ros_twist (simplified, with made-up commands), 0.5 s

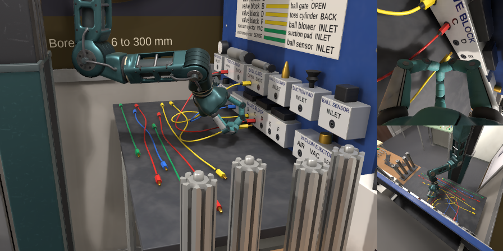R 427 -52 47, 69 -6 -72, 27 -90 34, 0, tips 0 -9 137, 6 3 135, -8 5 138. Base. Camera 55 -895 375, 25 91 -34, 97 -26 1

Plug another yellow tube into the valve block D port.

twist: {linear: {x: 0.017, y: 0.003, z: -0.004}, angular: {x: -0.01, y: -0.02, z: 0.17}}
gripper: {position: 0.002}
thumb: {thumb_x: 0.000, thumb_y: -0.005, thumb_z: 0.006}
index: {index_x: 0.006, index_y: 0.003, index_z: 0.007}
middle: {middle_x: -0.006, middle_y: 0.003, middle_z: 0.009}
cmd_vel: {linear: {x: 0.000, y: 0.000}, angular: {z: 0.000}}
